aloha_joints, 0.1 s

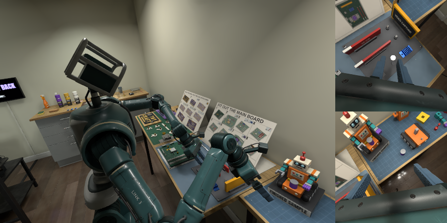R joints 24 51 -2 111 -143 98 37, 497 -443 183, 52 -24 -82, -41 -91 1, 110. L joints 88 0 -108 90 -122 48 56, 451 -170 86, 36 -45 -82, -77 -64 0, 29. Torso joints 437. Base. Camera 110 -732 643, 29 89 -36, 92 -36 -13
[1.543, -0.003, -1.878, 1.574, -2.123, 0.840, 0.976, 0.26, 0.422, 0.894, -0.037, 1.945, -2.501, 1.712, 0.638, 1.00, 0.437, 0.000, 0.000, 0.000]

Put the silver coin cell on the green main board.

[1.490, -0.104, -1.874, 1.455, -2.190, 0.886, 1.083, 0.26, 0.422, 0.894, -0.038, 1.945, -2.502, 1.711, 0.638, 1.00, 0.437, 0.000, 0.000, 0.000]
